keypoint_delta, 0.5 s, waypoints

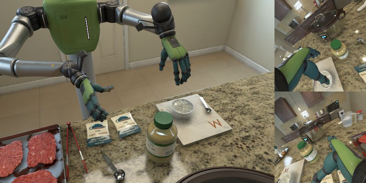R -96 507 603, 89 45 -5, -5 -1 -100, 96, tips 15 -36 106, 21 129 107, 4 131 108, -13 131 104, -30 123 86. L 123 417 652, -2 100 0, -51 0 86, 95, tips 15 8 124, 21 -101 126, 4 -102 125, -13 -102 121, -28 -101 104. Camera 693, 0 61 80, 100 0 0

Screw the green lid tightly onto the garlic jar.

done
